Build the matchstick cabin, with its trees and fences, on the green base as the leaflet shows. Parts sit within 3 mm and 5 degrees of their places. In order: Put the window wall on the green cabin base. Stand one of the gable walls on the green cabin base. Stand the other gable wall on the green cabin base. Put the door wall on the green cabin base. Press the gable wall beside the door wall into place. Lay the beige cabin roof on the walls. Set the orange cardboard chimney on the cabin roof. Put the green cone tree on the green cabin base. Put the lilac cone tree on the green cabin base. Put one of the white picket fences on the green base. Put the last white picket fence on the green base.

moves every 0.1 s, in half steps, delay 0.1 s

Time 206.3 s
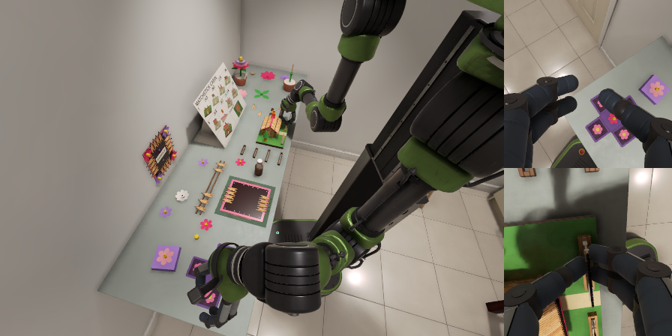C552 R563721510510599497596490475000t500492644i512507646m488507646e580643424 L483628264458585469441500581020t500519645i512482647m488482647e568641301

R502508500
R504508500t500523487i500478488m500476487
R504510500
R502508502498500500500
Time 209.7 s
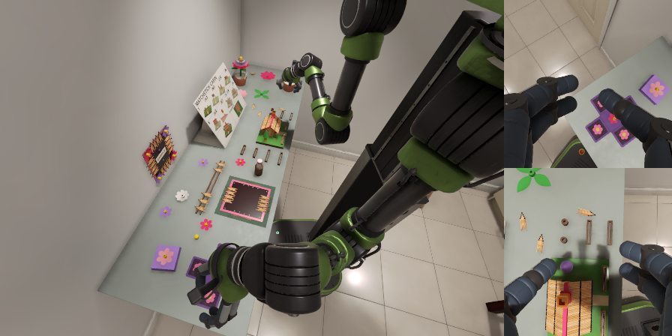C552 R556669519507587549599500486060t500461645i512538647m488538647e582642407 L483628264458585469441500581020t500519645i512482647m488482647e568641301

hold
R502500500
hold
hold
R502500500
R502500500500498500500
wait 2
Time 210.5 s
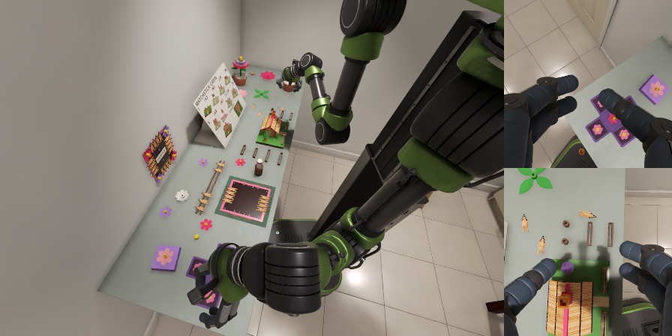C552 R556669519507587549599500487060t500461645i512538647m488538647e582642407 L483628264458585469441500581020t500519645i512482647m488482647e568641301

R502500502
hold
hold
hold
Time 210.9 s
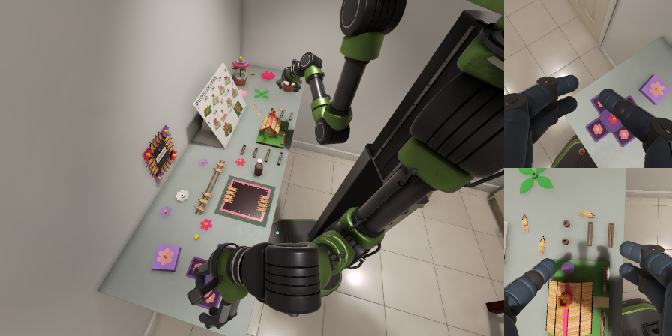C552 R556669519507587549599500487060t500461645i512538647m488538647e582642407 L483628264458585469441500581020t500519645i512482647m488482647e568641301

hold
hold
hold
hold
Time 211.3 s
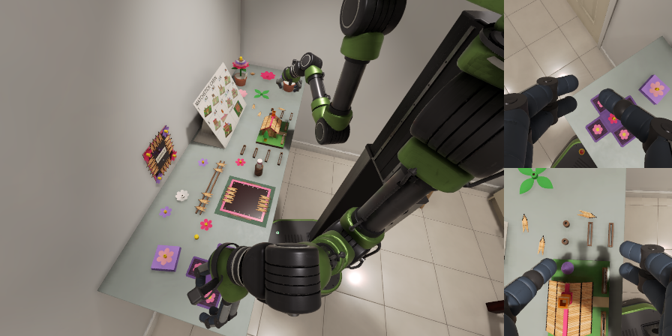C552 R556669519507587549599500487060t500461645i512538647m488538647e582642407 L483628264458585469441500581020t500519645i512482647m488482647e568641301

done
